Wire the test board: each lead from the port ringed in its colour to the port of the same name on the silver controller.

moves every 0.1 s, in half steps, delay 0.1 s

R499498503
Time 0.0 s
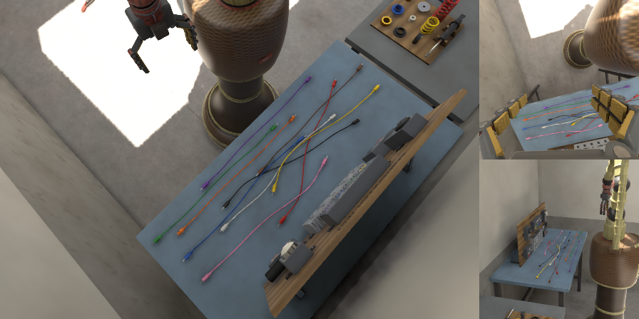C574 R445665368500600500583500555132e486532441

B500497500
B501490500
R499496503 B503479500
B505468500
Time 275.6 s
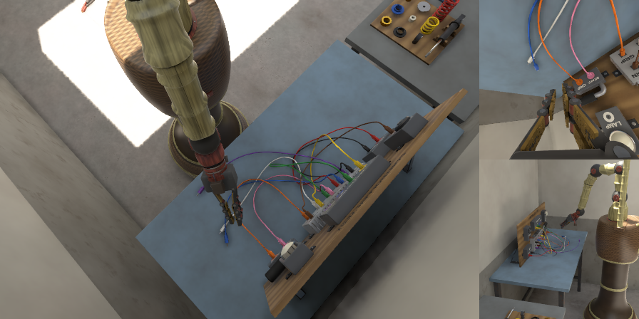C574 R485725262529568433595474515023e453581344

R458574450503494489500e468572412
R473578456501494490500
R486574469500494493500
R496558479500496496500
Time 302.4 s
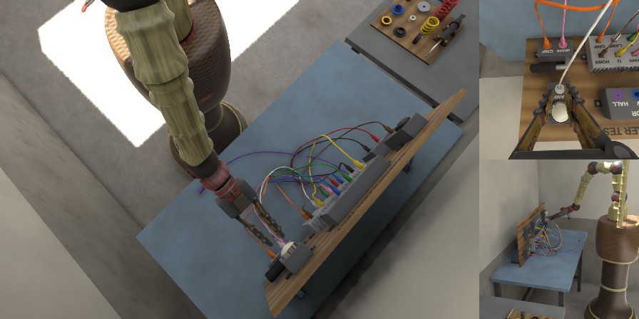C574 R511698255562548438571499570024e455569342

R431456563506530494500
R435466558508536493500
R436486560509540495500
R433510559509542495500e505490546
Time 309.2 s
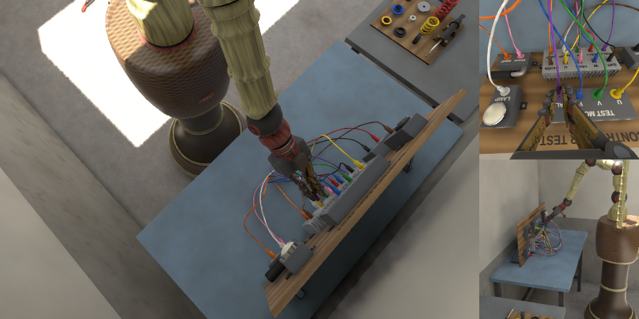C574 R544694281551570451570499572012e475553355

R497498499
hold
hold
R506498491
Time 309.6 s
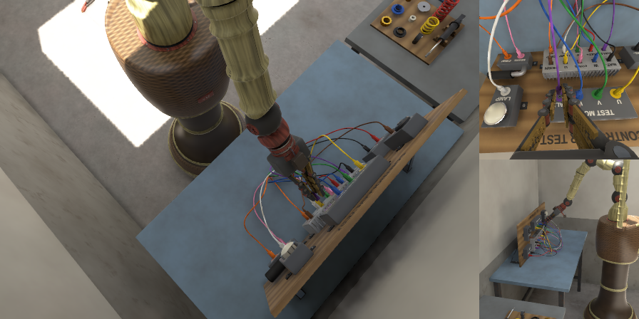C574 R544694280552570451570499572012e476554355

R514498485
R516498483
R512498486
R510494489
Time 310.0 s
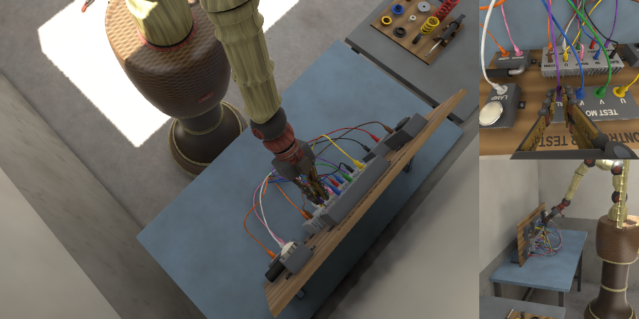C574 R547695277552570451570499572012e478555353

R510492489
R512490488
hold
hold
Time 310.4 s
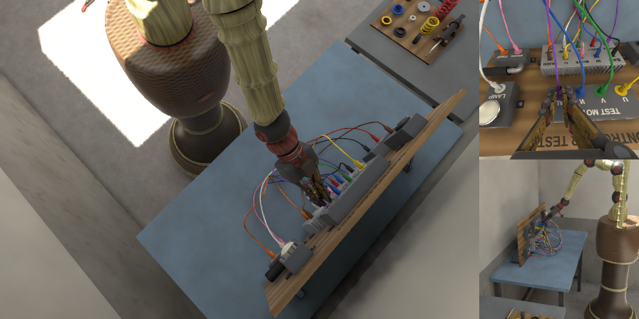C574 R549695276551571451570499572012e478555352

hold
hold
R499496498487500487500
R499496498477500477500
R498496497470500469500
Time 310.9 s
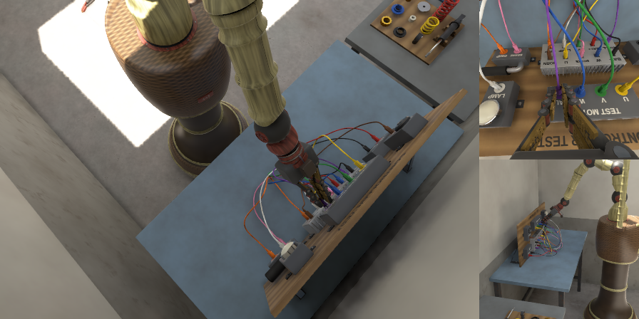C574 R549695276555565448570499572012e478559352

R501490495475500473500
R507486489484500482500
R513484483
R516484481
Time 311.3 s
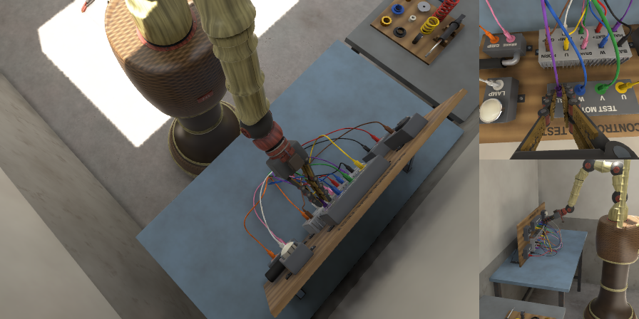C574 R548695277563549440569498572012e479564350

R518488480
R516494483
R514496485
R508496490
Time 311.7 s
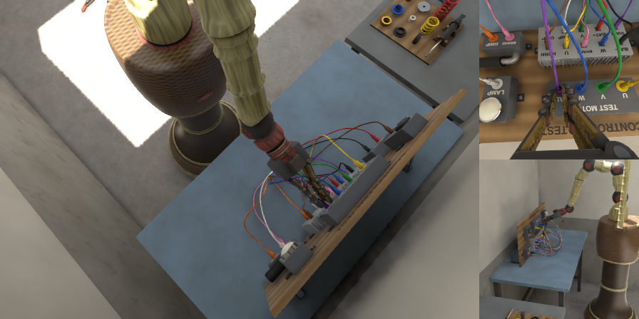C574 R549695276563549440570498572011e479565350

R503498493
R499498498
R497500502
R495500503
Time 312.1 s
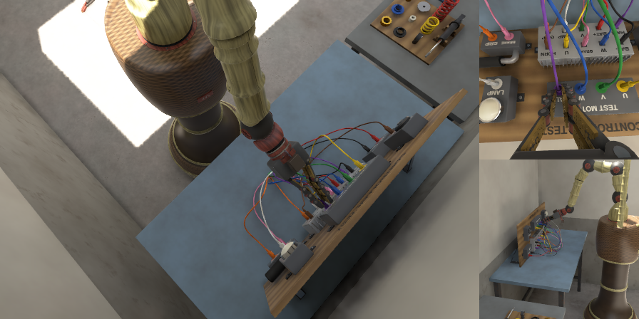C574 R549695276564548439570498572011e479565350

hold
hold
R497500502501500502512
hold
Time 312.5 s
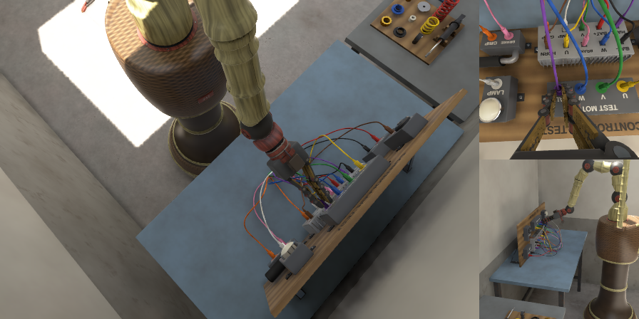C574 R549695276564547439570498572012e479565350

hold
hold
hold
R496496500
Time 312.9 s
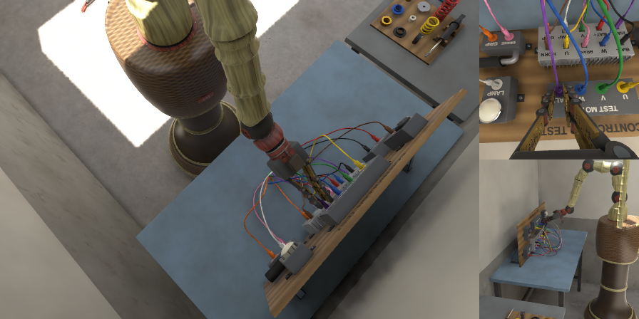C574 R549696276564548439570498572024e479565350

hold
hold
R486492511
R468484529
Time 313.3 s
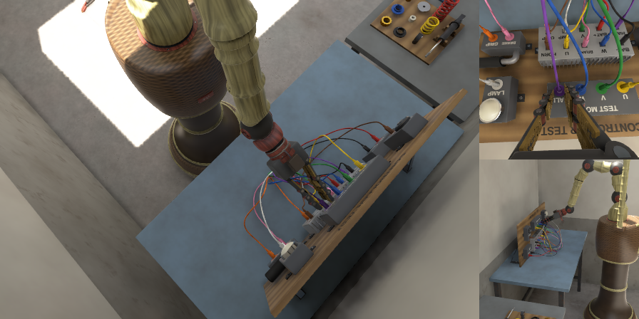C574 R548695276563548439570498572024e479564350

R447472548
R432460565501500502500
R427450572506500506500
R430440573508498509500
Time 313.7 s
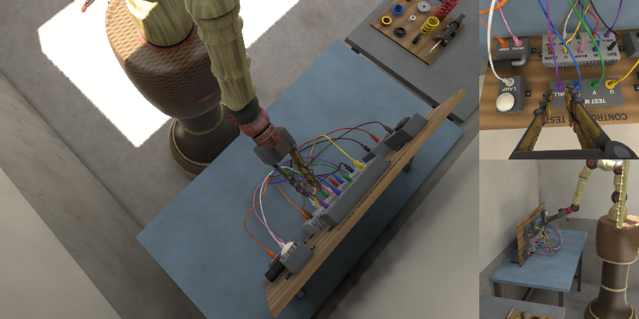C574 R536688288563550440570499572024e471555358

R435438574509498511500
R440446583512498512500
R446456591512500512500
R449462597510500513500
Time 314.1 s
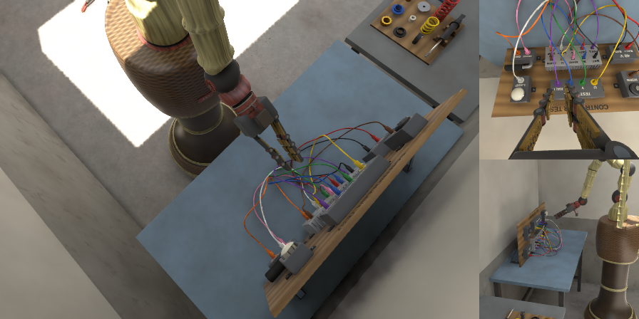C574 R524677304559558444569499572024e459540375

R454468591509500511500
R462472577508498509500
R474482553506498506500
R487492524505500504500
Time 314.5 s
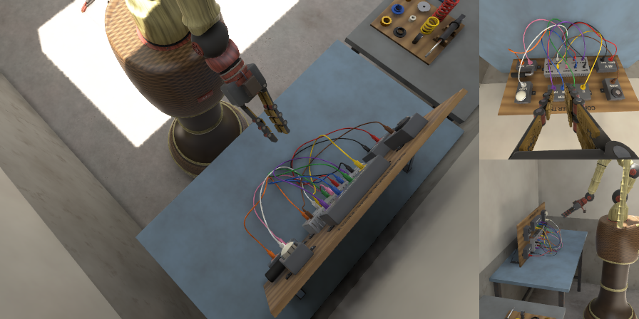C574 R517672319555564447569500573024e451533387

R496498505
hold
hold
hold
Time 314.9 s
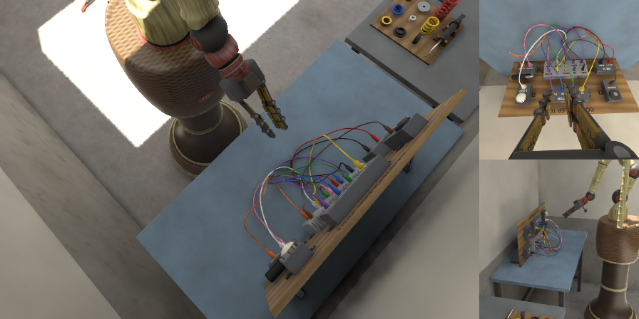C574 R517672320554566448569500572024e450532389

hold
R495494503
R493494504
hold
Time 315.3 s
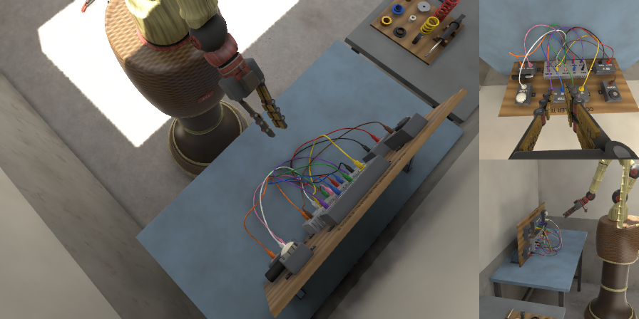C574 R516672321554566448569500572024e449531390

hold
hold
hold
hold
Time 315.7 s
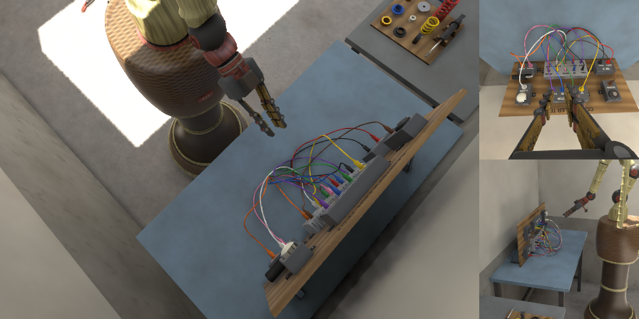C574 R516672321554566448569500572024e449531390

hold
hold
hold
hold
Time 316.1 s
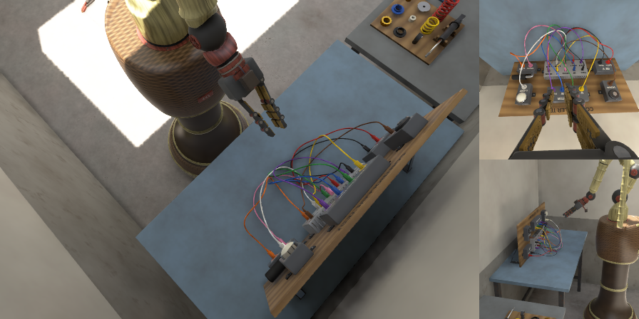C574 R516672321554566448569500572024e449531390

done
